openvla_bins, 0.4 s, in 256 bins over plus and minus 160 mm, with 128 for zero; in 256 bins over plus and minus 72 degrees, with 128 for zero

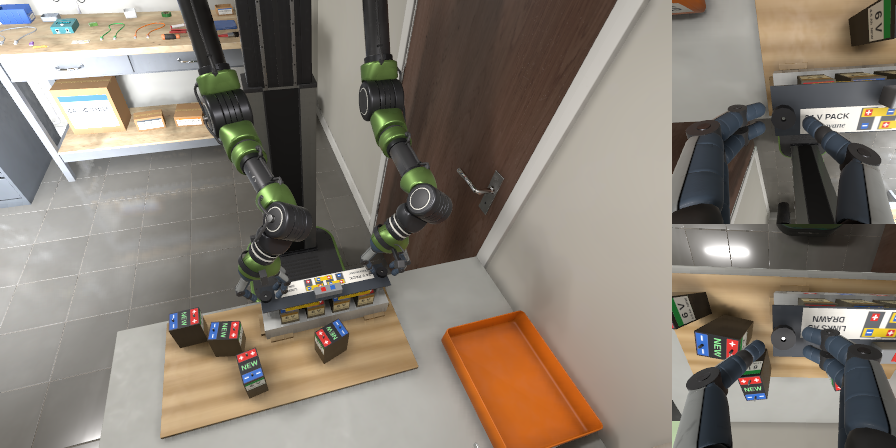R -169 166 832, -4 68 73, 92 -26 28, 41, tips 0 -30 145, 12 28 146, -12 28 146. L 122 115 897, -3 68 73, -99 6 -11, 41, tips 0 29 145, 12 -29 147, -12 -28 146. Base. Camera 901, 4 -68 -73

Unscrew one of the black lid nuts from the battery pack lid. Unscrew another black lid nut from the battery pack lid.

130 130 126 124 187 192 82 128 128 128 128 128 128 128 128 128 129 130 127 125 187 191 82 128 128 128 128 128 128 128 128 128 128 128 128
